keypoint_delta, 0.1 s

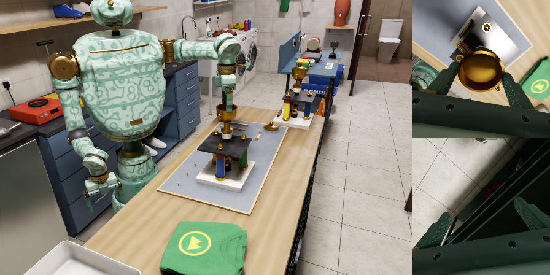R -428 774 929, 0 100 0, 86 0 51, 110. L 64 402 1020, 0 100 0, 11 0 -99, 77. Base. Camera 1581, -1 46 89, 100 3 0

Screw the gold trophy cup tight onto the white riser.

R500500500 L498502500457499518541499481 B500500500
